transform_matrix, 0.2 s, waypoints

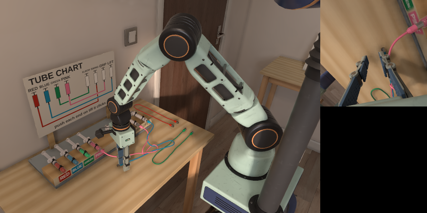R 445 172 41, -2 0 -100, 96 -28 -2, 32. Base. Camera -118 660 781, 53 -66 -53, -76 -64 4
matrix: 0.276 0.961 -0.017 0.445 0.961 -0.276 -0.002 0.172 -0.006 -0.016 -1.000 0.041; gripper: 0.032
base: 0.000 0.000 0.000

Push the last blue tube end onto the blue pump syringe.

matrix: 0.279 0.960 -0.015 0.460 0.960 -0.279 0.001 0.167 -0.003 -0.014 -1.000 0.039
